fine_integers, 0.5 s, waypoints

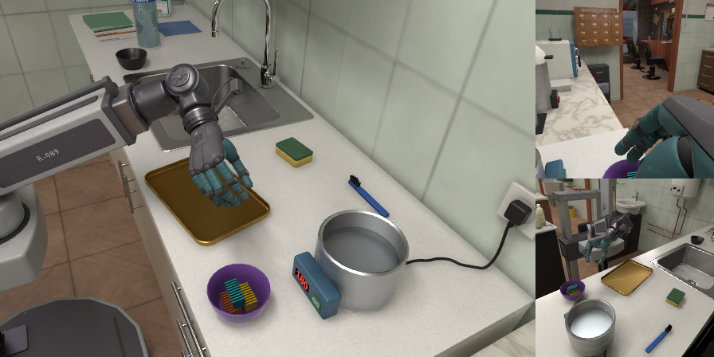R 512 -337 196, 43 -51 -74, -60 -78 19, 37, tips 15 19 122, 21 70 123, 4 72 123, -12 72 120, -28 74 107. Camera 268 -860 676, 38 69 -62, 89 -45 5
51154,-33713,19623,25025,-7574,8456,3718,1518,1867,12210,2115,6990,12294,409,7179,12287,-1241,7202,11980,-2757,7358,10740

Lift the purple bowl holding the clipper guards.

51021,-36361,13007,26761,-5598,4027,3242,1542,2285,12194,2117,7141,12289,409,7169,12282,-1244,7188,11982,-2758,7257,10740
